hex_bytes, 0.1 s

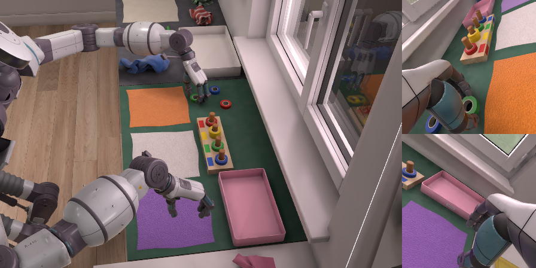R 8 1156 865, 0 100 0, 99 0 16, 62, tips 21 17 153, 30 99 154, 6 99 155. L 27 1264 1561, 0 100 0, -70 0 71, 39, tips 21 -27 153, 30 -86 154, 6 -88 155. Base. Camera 1287, 3 69 72, 100 -4 0

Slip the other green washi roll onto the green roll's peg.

8008008008008008007A1800800800800800800800800800800801788800800800CAB800800800800800800800800800800800800
